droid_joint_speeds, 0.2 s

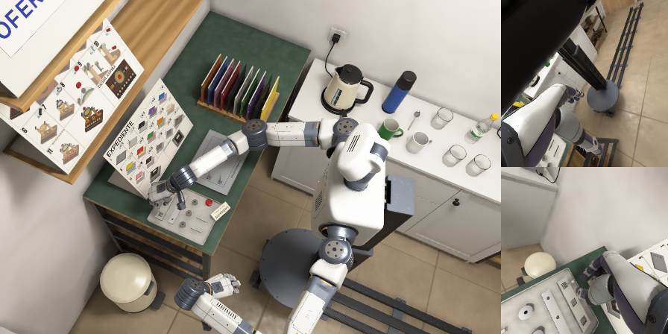R joints 69 2 -73 55 43 -60 38, 707 58 113, -1 0 -100, 95 30 -1, 7, tips 15 31 124, 15 63 126, 7 43 74, -10 40 66, -22 39 59. L joints 68 71 -66 97 117 -111 -113, 398 379 211, 0 0 -100, 82 57 0, 96, tips 15 12 123, 21 -106 124, 4 -106 125, -13 -107 122, -28 -104 102. Torso joints 778. Camera 398 645 1703, -1 -46 -89, -98 -17 10

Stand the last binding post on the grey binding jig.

[0.00, -0.23, 0.02, -0.42, 0.01, 0.14, -0.09, 0.92, 0.000, 0.000, 0.000, 0.000, 0.000, 0.000, 0.000, 0.000, 0.000, 0.000, 0.000, 0.000, 0.000, 0.000, 0.000, 0.00, -0.01, 0.00, 0.00, 0.00, 0.00, 0.00, 0.00, 0.000, 0.000, 0.000, 0.000, 0.000, 0.000, 0.000, 0.000, 0.000, 0.000, 0.000, 0.000, 0.000, 0.000, 0.000, 0.001]
